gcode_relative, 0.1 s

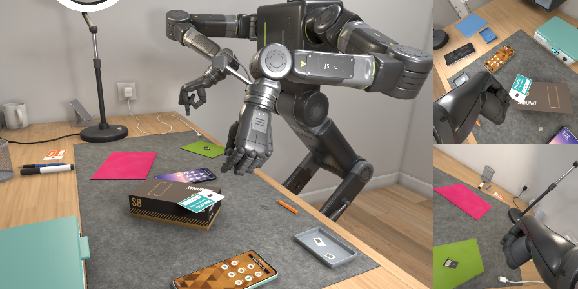R 395 -46 112, 20 1 -98, 93 -30 19, 0, tips 21 44 80, 18 48 125, 6 44 74, -10 40 66, -22 39 60. L 496 466 118, 26 -45 -85, -27 -88 39, 0, tips 21 -44 81, 17 -48 124, 6 -43 75, -10 -40 67, -22 -39 60. Camera 765 1015 377, -39 -86 -32, -91 41 1

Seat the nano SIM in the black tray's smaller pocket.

T2 G91 G1 X2.5 Y-0.2 Z0.5 A3.4 B-0.4 C-2.7 S0.0
